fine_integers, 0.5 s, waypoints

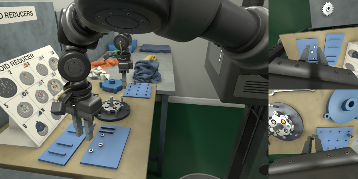R 512 -109 939, 0 0 -100, 23 -97 0, 13. L 520 330 968, 0 0 -100, 96 -29 0, 26. Base. Camera 300 713 1306, 17 -89 -43, -98 -19 0
51162,-10877,93860,31194,3616,-51,1272,51999,33010,96750,-25160,-18766,-71,2619,0,0,0

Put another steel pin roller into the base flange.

57800,842,93537,30853,6178,30,655,52006,33011,96737,-25163,-18767,-58,2619,1,0,3
